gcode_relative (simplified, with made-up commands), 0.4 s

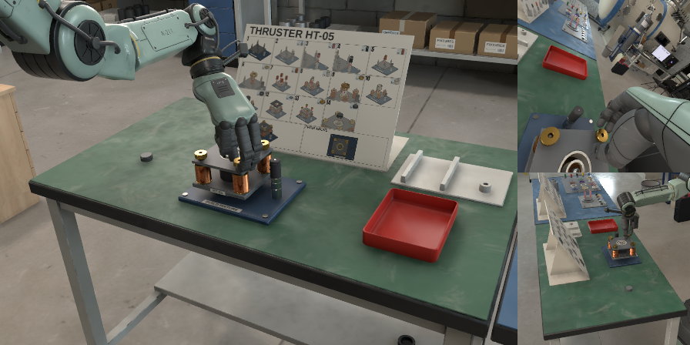R 616 96 110, 0 1 -100, -28 -96 -1, 30, tips 20 32 149, 31 80 150, 8 81 150, -13 50 72. Base. Camera 18 -589 565, 60 64 -47, 71 -71 -5

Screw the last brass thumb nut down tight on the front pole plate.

G91 G1 X-0.9 Y0.6 Z0.2 A-0.2 B0.0 C34.8 S30.2
M100 (middle) -0.1 -1.0 -0.2
M100 (ring) 0.1 -0.5 4.6
